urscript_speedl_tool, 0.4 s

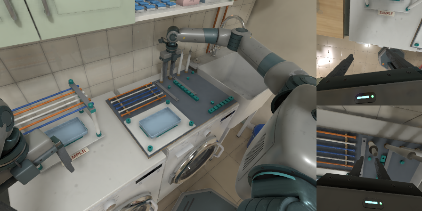R 107 628 929, 0 100 0, 80 0 61, 44. L -252 471 163, 0 100 0, 58 0 82, 128. Base. Camera 736, 5 70 71, 100 -7 0

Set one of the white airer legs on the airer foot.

speedl(in_tool([0.072, 0.000, -0.001, 0.00, 0.00, 0.00]), a=5) # right
rq_move(167) # right
speedl(in_tool([0.000, 0.000, 0.000, 0.00, 0.00, 0.00]), a=5) # left
rq_move(0) # left
set_base([0.000, 0.000, 0.000])
